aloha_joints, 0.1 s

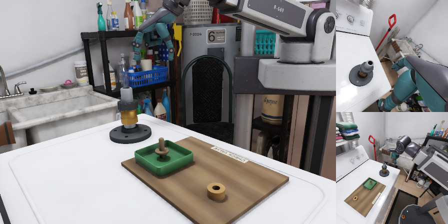R joints 51 105 25 -24 -77 41, 359 -475 222, 0 0 -100, -5 -100 0, 90, tips 15 -5 122, 24 99 121, 7 101 123, -8 32 78, -18 32 70. Torso joints 702. Camera 1085 -270 287, -93 -21 -30, -21 98 -4
[0.885, 1.825, 0.025, -0.423, -1.343, 0.724, 0.97, 0.015, -0.005, 0.122, 0.024, 0.099, 0.121, 0.007, 0.101, 0.123, -0.008, 0.032, 0.078, -0.018, 0.032, 0.070, 0.702]

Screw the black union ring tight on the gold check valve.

done
